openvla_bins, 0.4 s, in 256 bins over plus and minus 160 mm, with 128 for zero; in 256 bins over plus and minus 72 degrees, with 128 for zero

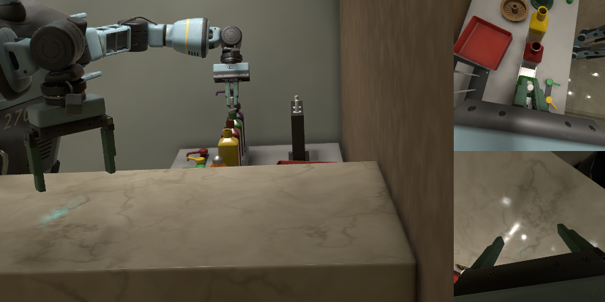R -243 37 1130, 7 95 30, -82 22 -53, 110. L 16 -150 2170, 1 97 -23, -99 4 10, 10. Base. Camera 705, -7 -95 -29

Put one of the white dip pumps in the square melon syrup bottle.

128 128 128 128 128 128 255 128 135 130 128 128 128 94 128 128 128
